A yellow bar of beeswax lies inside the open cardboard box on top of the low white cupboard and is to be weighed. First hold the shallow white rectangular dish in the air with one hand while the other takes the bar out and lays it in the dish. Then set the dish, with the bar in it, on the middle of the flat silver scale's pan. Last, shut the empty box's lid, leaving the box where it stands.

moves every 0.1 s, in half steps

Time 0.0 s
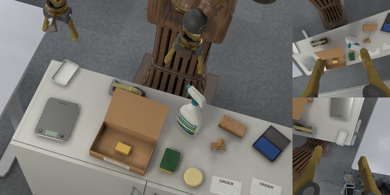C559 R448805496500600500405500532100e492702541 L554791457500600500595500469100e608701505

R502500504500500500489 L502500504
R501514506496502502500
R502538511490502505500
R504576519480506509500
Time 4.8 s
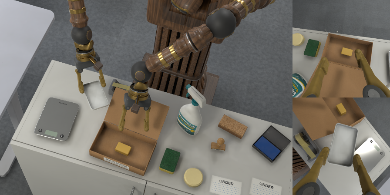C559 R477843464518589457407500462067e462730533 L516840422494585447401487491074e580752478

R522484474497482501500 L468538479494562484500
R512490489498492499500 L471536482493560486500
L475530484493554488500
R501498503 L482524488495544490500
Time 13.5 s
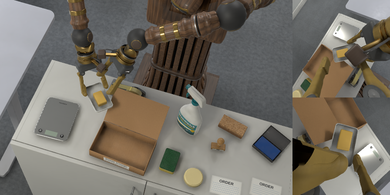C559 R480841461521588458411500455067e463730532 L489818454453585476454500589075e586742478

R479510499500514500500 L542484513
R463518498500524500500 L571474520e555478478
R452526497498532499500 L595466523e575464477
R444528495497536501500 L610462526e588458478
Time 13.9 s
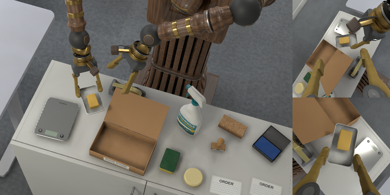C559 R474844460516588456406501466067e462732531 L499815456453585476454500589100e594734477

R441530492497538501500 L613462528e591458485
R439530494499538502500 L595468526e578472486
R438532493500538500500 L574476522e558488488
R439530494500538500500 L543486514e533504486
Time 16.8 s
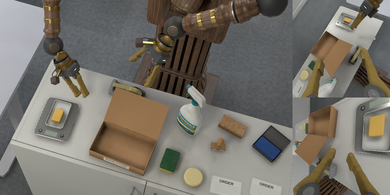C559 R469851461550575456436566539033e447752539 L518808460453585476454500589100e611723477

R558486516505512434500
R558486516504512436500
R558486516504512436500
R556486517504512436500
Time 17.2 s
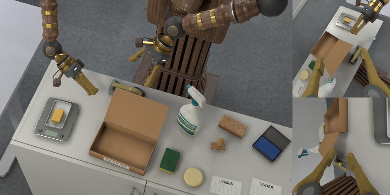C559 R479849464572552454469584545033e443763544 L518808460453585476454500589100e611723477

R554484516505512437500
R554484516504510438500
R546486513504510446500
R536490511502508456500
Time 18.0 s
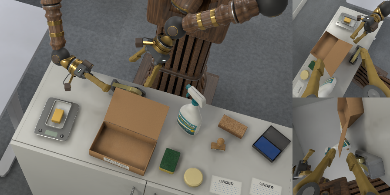C559 R491846466584514447516586549033e442778546 L518808460453585476454500589100e611723477

hold
hold
hold
L504500505
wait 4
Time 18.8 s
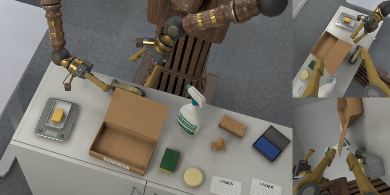C559 R491846466584514448516586549033e442778545 L519809460453585476454500589100e611723477

R513500499
R526500493
R543502485
R552502479
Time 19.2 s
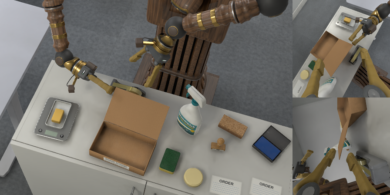C559 R496846464584514448516586548033e443778544 L519809460453585476454500589100e611723477

R552502479
R540500483503500499500
R521490485512502493500
R505478484523504486500
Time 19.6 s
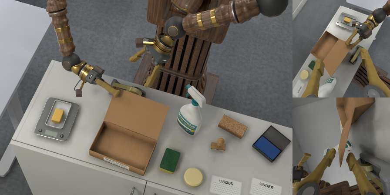C559 R502846460584514448518584552033e445779540 L519809460453585476454500589100e611723477

R495466478536506478500
R489458469546508473500
R486456462554510468500
R483458456555510467500
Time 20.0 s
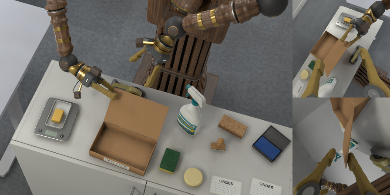C559 R500839454584515448533562571033e446774537 L519809460453585476454500589100e611723477

R483464453556510465500
R482470450556510465500
R482476448556510465500
R482482448555510467500
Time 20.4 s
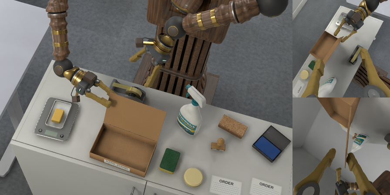C559 R496834445584514448547527584033e450771530 L519809460453585476454500589100e611723477

R480488446555512467500
R480494449558512466500
R480500449556516465500
R482506450553518465500
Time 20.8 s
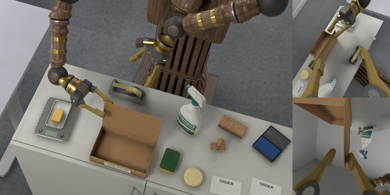C559 R492834435583514447555487583033e456772523 L519809460453585476454500589100e611723477

R483512453552522464500
R485516457549526465500
R486520460547530464500
R488522464546534463500
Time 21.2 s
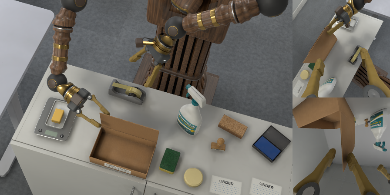C559 R489837426578514439559452565033e461777518 L519809460453585476454500589100e611723477

R486526470544536462500
R487528472542536461500
R489532476541536460500
R491532477537534457500
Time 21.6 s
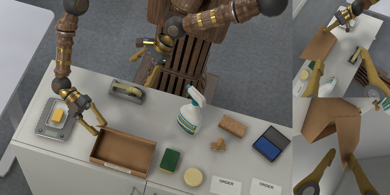C559 R487843420567513427555425537033e462782518 L519809460453585476454500589100e611723477

R493536481536532456500
R492536483534530455500
R493534488531526460500
R494530494523522468500
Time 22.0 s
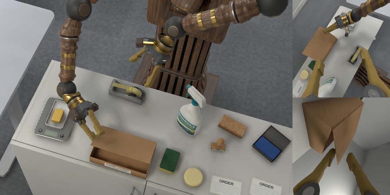C559 R485849416557512419537408512033e464788517 L519809460453585476454500589100e611723477

R492518509515514481500
R488508526
R477498542
R470494554
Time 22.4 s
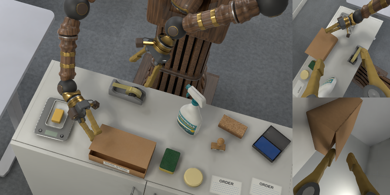C559 R483851420554512417531405507033e462789519 L519809460453585476454500589100e611723477

R463484561500500500500
R462468566
R477434561
R500408555500500500540e463430531
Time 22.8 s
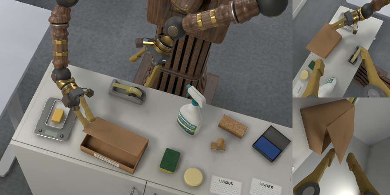C559 R477845430554512417531405506033e453781527 L518809460453585476454500589100e611723477

R533402559500500500540e465424535
R557412566500500500540
R563434565500498500540
R553452551500498500524
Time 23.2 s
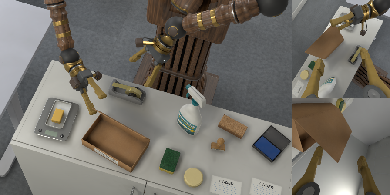C559 R484832439554512416531405506095e445768538 L519809460453585476454500589100e611723477

R534472532
hold
hold
hold
hold
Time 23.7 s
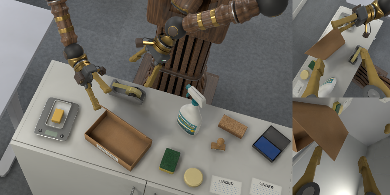C559 R488828442554512417531405506100e444766541 L519809460453585476454500589100e611723477

R497504498498500499490
R491510492500500500473
R486520484
R481528478500500500470
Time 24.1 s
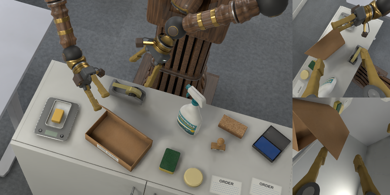C559 R487830441554512417531405506073e445767539 L519809460453585476454500589100e611723477

R478534476
R474540474499500502471
R472544473
R472548473500502500489
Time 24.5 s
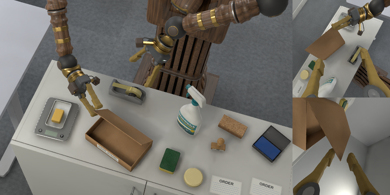C559 R483836436555512417531405507035e448772533 L519809460453585476454500589100e611723477

R476544478
R483538482
R489532488
R493528493
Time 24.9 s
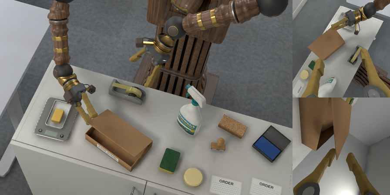C559 R479845431554511417531405507032e452779529 L519809460453585476454500589100e611723477

R497522498
R493516503
R469508511
R448502518
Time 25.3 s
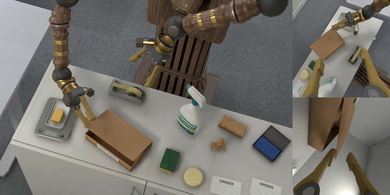C559 R477848431554512417531405507032e453782527 L519809460453585476454500589100e611723477

R450498518
hold
R493498507
hold
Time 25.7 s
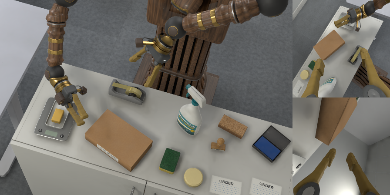C559 R470848432554512417531405507032e452783529 L519809460453585476454500589100e611723477

hold
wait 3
R501496503
hold
hold
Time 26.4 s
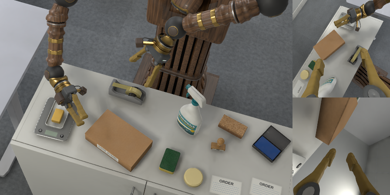C559 R470848432554512417531405507032e452783529 L519809460453585476454500589100e611723477

hold
R501504506509504501468
R502512508521510501500
R501522510534518503500
R503528514543524504500
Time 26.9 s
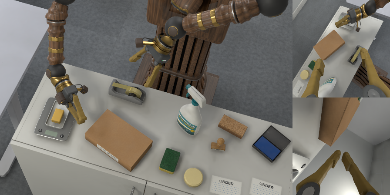C559 R470850432550520416531405496000e451779529 L519809460453585476454500589100e611723477

R505532515550526504500
R504536519553528503500
R503538521554528502500
R505538522553528503500e536466456
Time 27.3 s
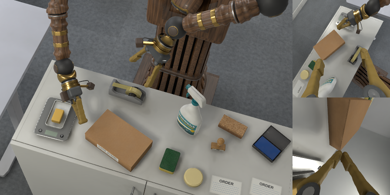C559 R471857434536546419529412463000e450771530 L519809460453585476454500589100e611723477

R507538522551526502500
R511538519546524503500
R515540514532516502500
R520536506518510502500
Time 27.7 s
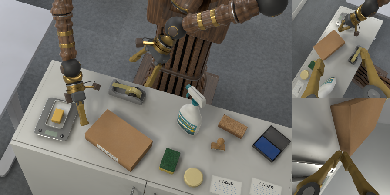C559 R471864436525567430523426437000e455766525 L519809460453585476454500589100e611722477

R527526496
R529512485
R527502477
R520500473
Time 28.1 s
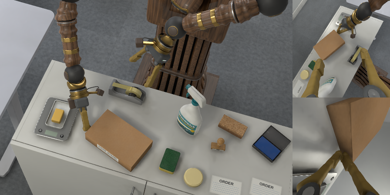C559 R474867433524570432522428434000e459769520 L519809460453585476454500589100e611722477

R517498470
R515498469
R515498469
R513498473
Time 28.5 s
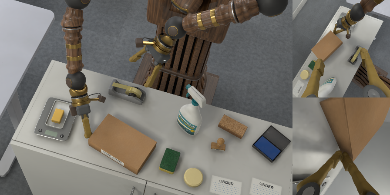C559 R476867425524570432522428434000e466769514 L519809460453585476454500589100e611722477

R510498480
R508498488
R504498498
hold
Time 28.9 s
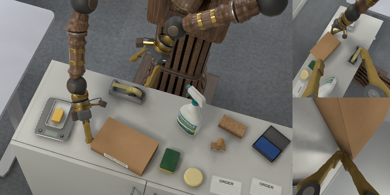C559 R477867420524570432522428434000e471770510 L519809460453585476454500589100e611722477

hold
hold
R491492518
R482484524
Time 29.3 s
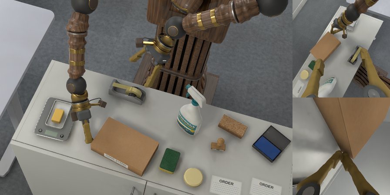C559 R476867420524570432522428434000e471770510 L519809460453585476454500589100e611722477

R482464529
R488444530
R498424537
R503412547500502500540
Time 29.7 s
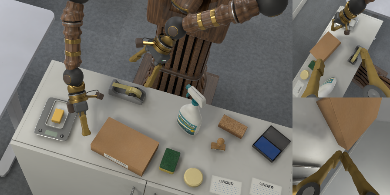C559 R474858424524570432522428434000e466762514 L519809460453585476454500589100e611722477

R511406567500502500540
R517404585502500501540
R525404597500498500540e470426561
R530410598500498500540e499412545
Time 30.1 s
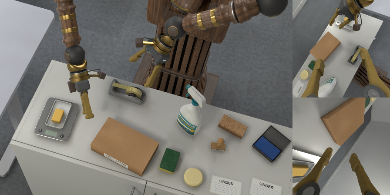C559 R476839437524570433522428434059e456748528 L518809460453585476454500589100e611723477

R528426585500500500540e524416522
R526444567499500502532e527436510
R524468544
hold
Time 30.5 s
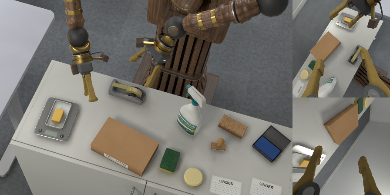C559 R477830446524569432522428434100e461731533 L519809460453585476454500589100e611723477

R515500514
hold
hold
R512502508
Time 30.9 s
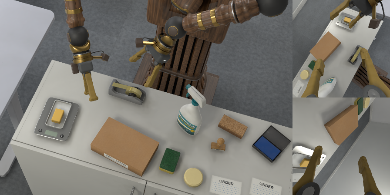C559 R478830446524570432522428434100e461731534 L519809460453585476454500589100e611723477

hold
hold
hold
hold
